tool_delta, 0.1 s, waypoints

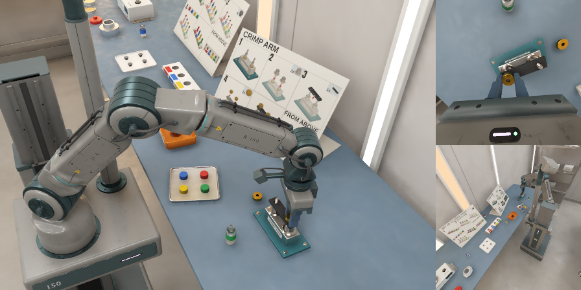R 182 840 706, 0 100 0, -12 0 99, 24. Base. Camera 929, 0 65 76, 100 0 0

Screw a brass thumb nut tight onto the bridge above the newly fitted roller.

R502502504500501587476 B500500500
